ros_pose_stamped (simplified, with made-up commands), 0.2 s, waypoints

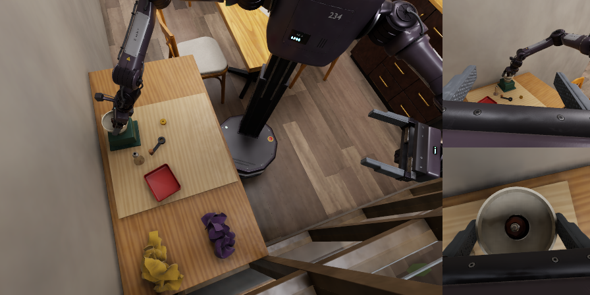R 438 -660 972, 21 -46 -86, -91 -42 1, 103. L 530 118 1462, -12 -99 -7, -99 12 7, 110. Base. Camera 818 -190 1852, -41 0 -91, -24 97 11
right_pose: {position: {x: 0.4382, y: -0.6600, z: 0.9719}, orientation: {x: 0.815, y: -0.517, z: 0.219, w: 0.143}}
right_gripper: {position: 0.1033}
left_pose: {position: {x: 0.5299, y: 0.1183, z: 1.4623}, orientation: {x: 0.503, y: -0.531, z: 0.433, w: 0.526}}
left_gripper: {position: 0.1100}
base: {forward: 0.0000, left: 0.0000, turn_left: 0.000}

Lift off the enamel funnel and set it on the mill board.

right_pose: {position: {x: 0.4387, y: -0.6606, z: 1.0074}, orientation: {x: 0.815, y: -0.518, z: 0.219, w: 0.142}}
right_gripper: {position: 0.0935}
left_pose: {position: {x: 0.5292, y: 0.1183, z: 1.4627}, orientation: {x: 0.502, y: -0.532, z: 0.434, w: 0.526}}
base: {forward: 0.0001, left: 0.0002, turn_left: 0.000}
